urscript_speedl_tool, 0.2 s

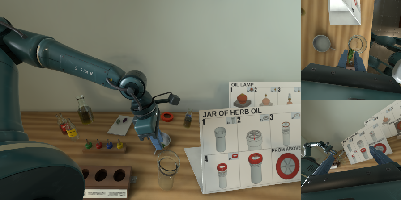R 503 191 -39, -39 7 92, 86 39 34, 110. L 28 304 253, 33 94 -5, -16 0 -99, 21. Base. Head 30 30. Camera 500, 0 50 87, 100 0 0

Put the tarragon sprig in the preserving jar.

speedl(in_tool([0.000, 0.000, 0.000, 0.00, 0.00, 0.00]), a=5) # right
rq_move(0) # right
speedl(in_tool([0.032, 0.070, 0.006, -0.14, -0.08, 0.42]), a=5) # left
rq_move(214) # left
set_base([0.000, 0.000, 0.00])
set_head([0.00, 0.00])
